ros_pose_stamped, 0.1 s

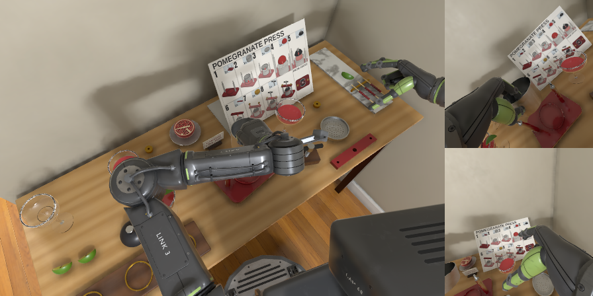R 442 -323 367, 38 66 -65, 92 -34 19, 96, tips 15 -12 123, 23 106 124, 6 106 125, -10 40 66, -22 39 60. L 432 -7 264, 15 1 -99, -99 -7 -15, 0, tips 15 -40 122, 25 -52 125, 5 -53 124, -10 -43 56, -22 -42 51. Base. Camera 96 190 915, 48 -15 -87, -33 -94 -2
right_pose: {position: {x: 0.4424, y: -0.3233, z: 0.3672}, orientation: {x: -0.721, y: -0.550, z: -0.387, w: 0.166}}
right_gripper: {position: 0.0960}
right_thumb: {thumb_x: 0.0151, thumb_y: -0.0123, thumb_z: 0.1230}
right_index: {index_x: 0.0232, index_y: 0.1055, index_z: 0.1243}
right_middle: {middle_x: 0.0059, middle_y: 0.1063, middle_z: 0.1253}
right_ring: {ring_x: -0.0098, ring_y: 0.0401, ring_z: 0.0661}
right_little: {little_x: -0.0215, little_y: 0.0386, little_z: 0.0600}
left_pose: {position: {x: 0.4323, y: -0.0071, z: 0.2642}, orientation: {x: -0.729, y: 0.680, z: -0.053, w: 0.056}}
left_gripper: {position: 0.0000}
left_thumb: {thumb_x: 0.0149, thumb_y: -0.0399, thumb_z: 0.1225}
left_index: {index_x: 0.0254, index_y: -0.0519, index_z: 0.1248}
left_middle: {middle_x: 0.0052, middle_y: -0.0531, middle_z: 0.1245}
left_ring: {ring_x: -0.0099, ring_y: -0.0429, ring_z: 0.0560}
left_little: {little_x: -0.0218, little_y: -0.0419, little_z: 0.0507}
base: {forward: 0.0000, left: 0.0000, turn_left: 0.000}

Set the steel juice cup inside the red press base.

right_pose: {position: {x: 0.4423, y: -0.3230, z: 0.3674}, orientation: {x: -0.722, y: -0.551, z: -0.386, w: 0.165}}
right_thumb: {thumb_x: 0.0149, thumb_y: -0.0120, thumb_z: 0.1231}
right_index: {index_x: 0.0226, index_y: 0.1056, index_z: 0.1242}
right_middle: {middle_x: 0.0054, middle_y: 0.1063, middle_z: 0.1253}
right_ring: {ring_x: -0.0099, ring_y: 0.0402, ring_z: 0.0660}
right_little: {little_x: -0.0213, little_y: 0.0386, little_z: 0.0599}
left_pose: {position: {x: 0.4302, y: -0.0192, z: 0.2252}, orientation: {x: -0.726, y: 0.683, z: -0.055, w: 0.056}}
left_gripper: {position: 0.0002}
left_thumb: {thumb_x: 0.0184, thumb_y: -0.0688, thumb_z: 0.1072}
left_index: {index_x: 0.0189, index_y: -0.0353, index_z: 0.1168}
left_middle: {middle_x: 0.0045, middle_y: -0.0367, middle_z: 0.1142}
left_ring: {ring_x: -0.0101, ring_y: -0.0424, ring_z: 0.0558}
left_little: {little_x: -0.0211, little_y: -0.0410, little_z: 0.0514}
